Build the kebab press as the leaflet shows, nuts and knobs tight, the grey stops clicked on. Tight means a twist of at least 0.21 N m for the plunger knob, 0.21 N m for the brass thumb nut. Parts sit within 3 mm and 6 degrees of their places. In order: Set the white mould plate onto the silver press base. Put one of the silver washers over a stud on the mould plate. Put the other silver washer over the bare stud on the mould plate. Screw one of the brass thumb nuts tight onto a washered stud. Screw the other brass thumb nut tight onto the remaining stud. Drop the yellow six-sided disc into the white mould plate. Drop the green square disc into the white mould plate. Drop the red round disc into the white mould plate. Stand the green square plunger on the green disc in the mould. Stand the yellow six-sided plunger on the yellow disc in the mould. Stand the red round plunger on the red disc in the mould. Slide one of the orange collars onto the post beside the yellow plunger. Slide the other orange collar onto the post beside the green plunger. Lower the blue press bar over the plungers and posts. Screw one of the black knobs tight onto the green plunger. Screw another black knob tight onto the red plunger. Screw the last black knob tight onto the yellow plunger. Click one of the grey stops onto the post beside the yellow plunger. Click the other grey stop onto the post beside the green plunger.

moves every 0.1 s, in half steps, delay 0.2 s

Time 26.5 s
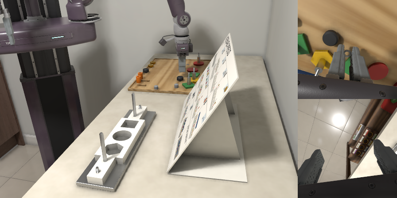C525 R389540437500600499594500535094e358436478 L533604544501600500502500600014e502485540

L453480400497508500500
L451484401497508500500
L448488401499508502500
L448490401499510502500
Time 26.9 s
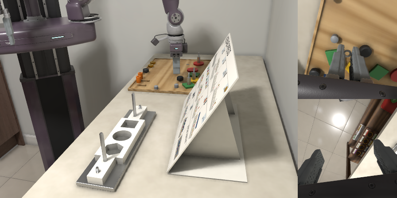C525 R389540437500600499594500535094e358436478 L524599523501600500508500600014e498477526

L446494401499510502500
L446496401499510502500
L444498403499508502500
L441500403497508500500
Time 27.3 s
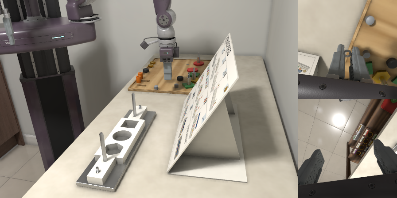C525 R389540437500600499594500535094e359436478 L514597503501600501515499599014e493473511

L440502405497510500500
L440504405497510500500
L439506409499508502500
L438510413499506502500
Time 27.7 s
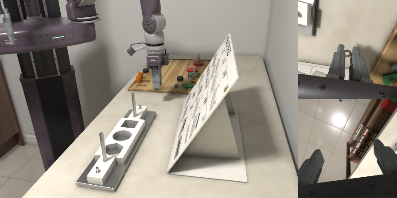C525 R389540437500600499594500535094e359436478 L502598482501600500521500598014e486473495

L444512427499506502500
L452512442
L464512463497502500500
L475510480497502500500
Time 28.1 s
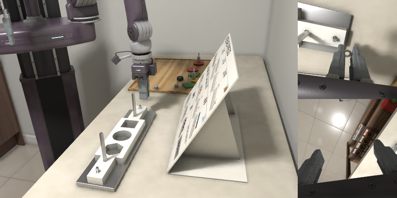C525 R389540437500600499594500535094e359436478 L491600465501600500526499597014e477475482

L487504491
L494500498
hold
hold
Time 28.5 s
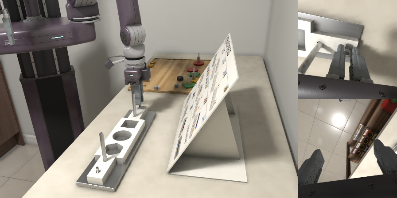C525 R389540437500600499594500535094e358436478 L486602461501600499526500596014e474477478

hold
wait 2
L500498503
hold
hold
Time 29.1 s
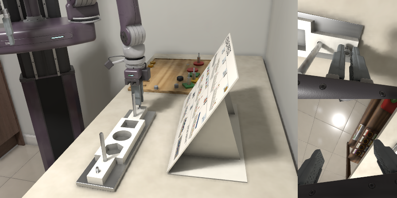C525 R389540437500600500594500535094e358436478 L486602461500600499526501596014e474477478

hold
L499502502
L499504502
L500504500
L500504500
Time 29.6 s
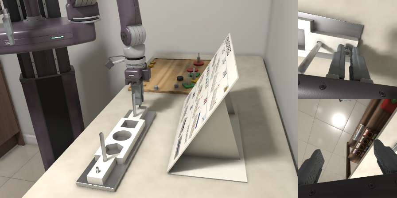C525 R389540437500600500594500535094e358436478 L487602461500600499526501596014e474478478

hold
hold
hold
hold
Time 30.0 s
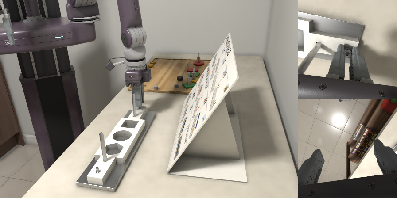C525 R389540437500600500594500535094e358436478 L487603461500600499526501596014e474479477

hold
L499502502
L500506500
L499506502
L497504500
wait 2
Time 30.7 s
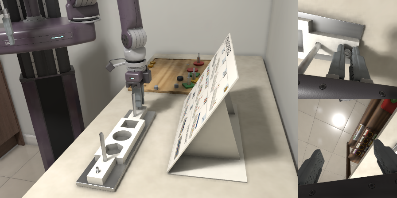C525 R389540437500600500594500535094e358436478 L487604461500600499526501596014e475480477

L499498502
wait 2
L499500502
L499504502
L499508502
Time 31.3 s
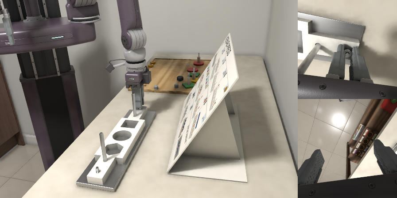C525 R389540437500600500594500535094e358436478 L487605461500600499526501596014e475480477

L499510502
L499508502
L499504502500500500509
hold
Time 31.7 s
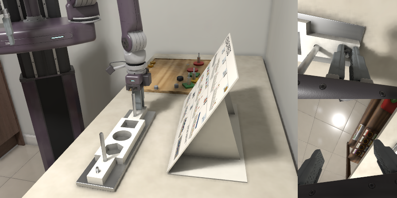C525 R389540437500600500594500535094e358436478 L487607461500600499526501596014e475482476

L499500502
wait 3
L499488502
L500478503
L512470516
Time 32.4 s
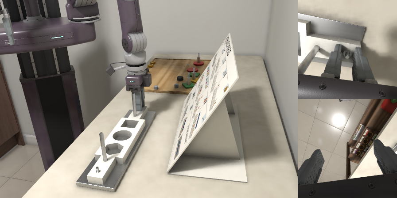C525 R389540437500600500594500535094e359436478 L487607461500600500526500596023e475482476

L528468535
L542474561
L553482582500500500505
L557490596
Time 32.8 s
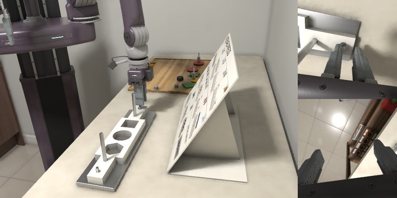C525 R389540437500600500594500535094e358436478 L490602464500600499526501596023e477477480

L556494600
L553496600
L552498602
L550498603
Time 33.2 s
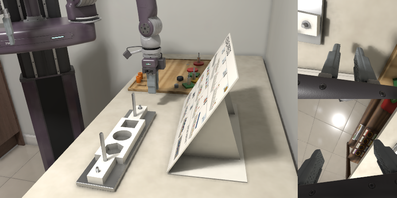C525 R389540437500600500594500535094e358436478 L502599483500600499526501596028e486475494

L548500603
L546502605
L545502606
L546502605
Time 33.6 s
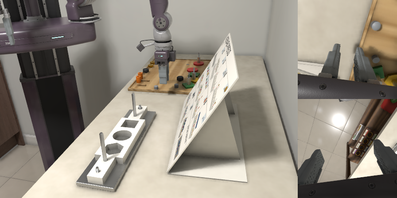C525 R389540437500600500594500535094e358436478 L513599504500600498526501596028e493475510

L546502605
L545502606
L542502606
L542504606
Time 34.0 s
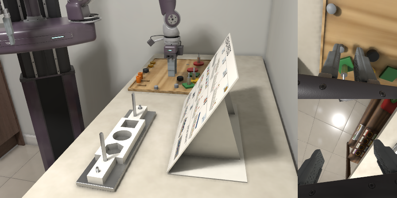C525 R389540437500600500594500535094e359436478 L522600526500600498526501596028e498477527

L542504606
L541504608
L540502609
L538502608
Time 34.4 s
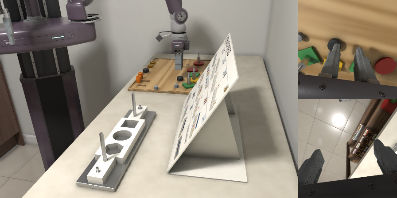C525 R389540437500600500594500535094e358436478 L532601548500600499526501596028e500482542

L537502607
L534502607
L532502606
L527500593
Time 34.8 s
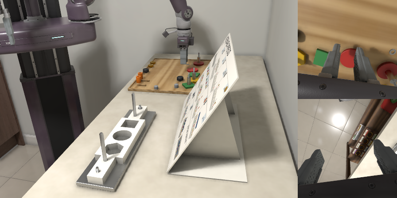C525 R389540437500600500594500535094e358436478 L540602570500600499526501596028e501488555

L520500577
L513500554
L508498534
L502498515
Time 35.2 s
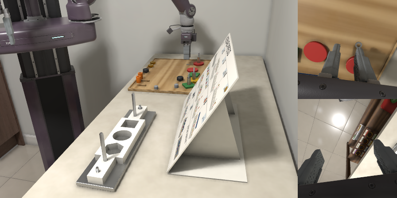C525 R389540437500600499594500535094e358436478 L545602590500600499526501596028e501498565

hold
L498498499501500498500
hold
hold
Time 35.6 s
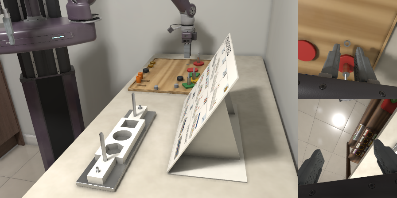C525 R389540437500600499594500535094e358436478 L546602595500600499526500596028e500500567

hold
hold
L500498497
hold
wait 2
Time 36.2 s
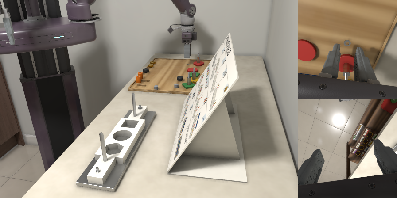C525 R389540437500600499594500535094e358436478 L547602594501600500526500596028e500500567

L497504497
L497512497
L498526499
L500534500
L500536500
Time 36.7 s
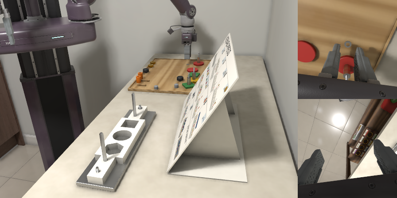C525 R389540437500600499594500535094e358436478 L546604594501600500526500596028e501501567

L498534499
L498524499
L498512499
hold
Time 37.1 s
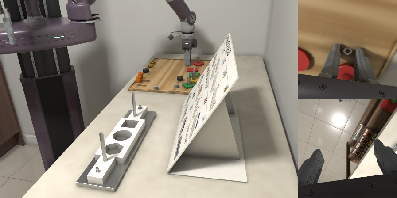C525 R389540437500600499594500535094e358436478 L547612594501600500526500596028e501508567

L498502499
hold
L498502499500500500497
hold
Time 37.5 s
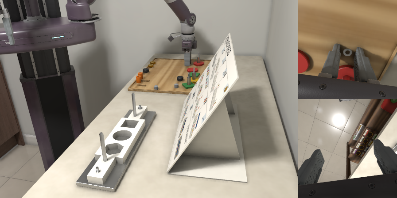C525 R389540437500600499594500535094e358436478 L547613594501600500526500596028e502509567

L498502499500500500497
hold
L497502497500500500497
hold
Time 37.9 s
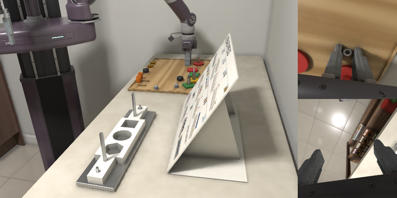C525 R389540437500600499594500535094e359436478 L547613594501600500526500596023e502510567

L497502497498500499497
hold
L497502500500500500497
hold
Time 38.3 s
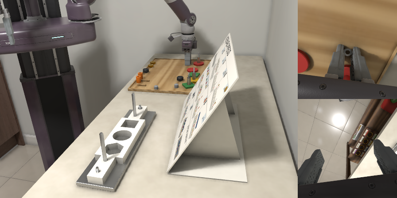C525 R389540437500600499594500535094e358436478 L547613594501600500526500597016e502509567

L497502497500500500497
hold
hold
L498502499500500500496
L498502499500500500508
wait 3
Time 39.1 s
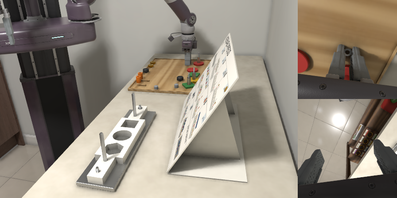C525 R389540437500600499594500535094e358436478 L547613594501600500526500597015e502510567

hold
L497490497
L497476497
L497456500
L496448499
L498468499
L498498499
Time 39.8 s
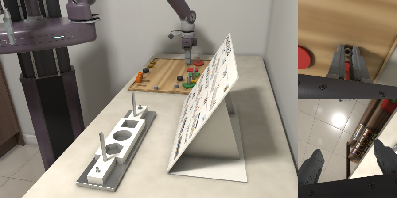C525 R389540437500600499594500535094e358436478 L547609594501600500526499597015e501505567

hold
hold
hold
hold
